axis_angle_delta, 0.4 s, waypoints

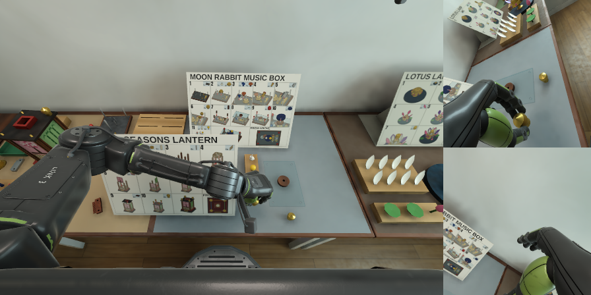R 530 -291 571, -1 0 -100, 100 0 -1, 96, tips 15 -12 123, 21 106 124, 4 106 125, -13 107 122, -28 104 102. L 298 -106 106, 0 0 -100, -40 92 0, 18, tips 16 -28 125, 24 -61 126, 6 -60 126, -10 -42 56, -22 -41 51. Base. Head 0 55. Camera 96 -2 683, 57 0 -82, 0 -100 0

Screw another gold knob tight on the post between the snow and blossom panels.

right position: 0.0 0.0 0.0; rotation: -0.84 -0.17 0.52 0.7; thumb: 0.0 0.0 0.0; index: 0.0 0.0 0.0; middle: 0.0 0.0 0.0; ring: 0.0 0.0 0.0
left position: 1.7 4.5 7.9; rotation: 0.02 0.00 1.00 7.0; gripper: 0.4; thumb: 0.0 -1.1 -0.3; index: -0.1 0.5 -0.1; middle: 0.0 0.7 -0.3; ring: 0.1 0.1 0.0; little: 0.0 0.0 0.0
base: 0.0 0.1 0.0
head: -0.2 -0.1
